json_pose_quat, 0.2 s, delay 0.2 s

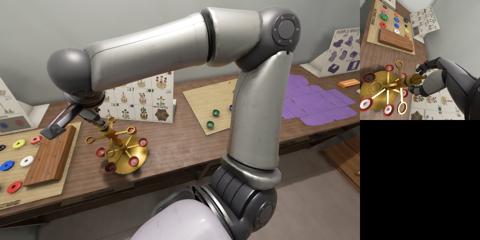R 411 66 273, -1 0 -100, 87 50 -1, 37, tips 12 14 104, 20 64 106, 5 64 105, -8 34 55. Base. Head -31 54. Camera 113 -39 557, 51 -30 -81, -51 -86 0
{"arm": {"position": [0.411, 0.066, 0.273], "rotation": [0.002, -0.502, -0.865, 0.004], "gripper": 0.037, "thumb": [0.012, 0.014, 0.104], "index": [0.020, 0.064, 0.106], "middle": [0.005, 0.064, 0.105], "ring": [-0.008, 0.034, 0.055]}, "base": [0.000, 0.000, 0.000], "head": [-0.538, 0.941]}

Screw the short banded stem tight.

{"arm": {"position": [0.413, 0.065, 0.273], "rotation": [0.000, -0.015, -1.000, 0.003], "gripper": 0.027, "thumb": [0.012, 0.019, 0.104], "index": [0.020, 0.059, 0.105], "middle": [0.005, 0.059, 0.105]}}
